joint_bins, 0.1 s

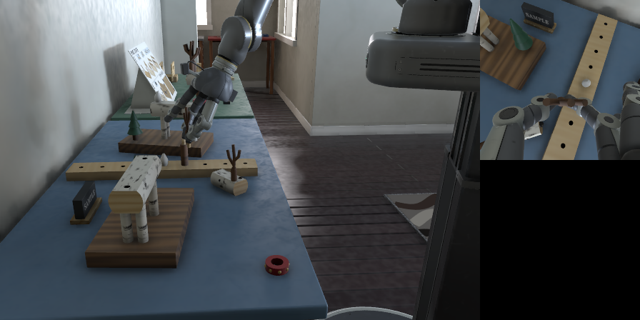R joints 44 51 37 124 8 -6 21, 580 21 132, 40 33 -86, 66 -75 1, 8, tips 0 -16 175, 30 107 171, 0 16 177, -30 105 172. Torso joints 902. Camera 164 927 438, 28 -89 -36, -96 -30 0

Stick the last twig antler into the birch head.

138 126 132 138 121 128 122 0 128 128 128 128 128 128 128 128 128 128 128 128 128
